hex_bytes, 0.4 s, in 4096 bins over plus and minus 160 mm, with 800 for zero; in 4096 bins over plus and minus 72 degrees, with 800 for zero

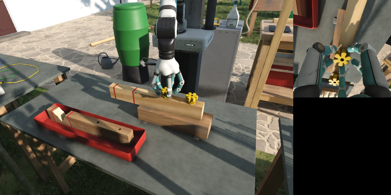R 60 411 656, 0 100 1, 92 0 39, 56, tips 0 -36 147, 34 -11 147, 21 29 146, -21 29 146, -34 -11 146. Base. Camera 584, -3 56 83, 100 6 0

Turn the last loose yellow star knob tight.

8067FE80280A7FC3B8B4B80084F7F17BD81B8007EA7DC8018247D180183E813801800800800
